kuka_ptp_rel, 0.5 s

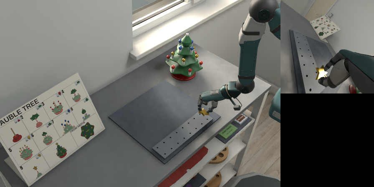R joints -32 46 142 -59 -3, 407 230 85, 22 10 -97, 80 55 23, 15, tips 14 19 124, 17 55 125, 7 45 63. Torso joints 785. Camera -146 1190 1195, 52 -52 -68, -71 -71 0

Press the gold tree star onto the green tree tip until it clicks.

PTP_REL {A1 0.51, A2 5.15, A3 -1.00, A4 -10.02, A5 18.43}
GRIP(0.1)
SET_thumb({thumb_x 1.0, thumb_y 1.1, thumb_z 0.2})
SET_index({index_x -1.0, index_y 1.1, index_z 1.0})
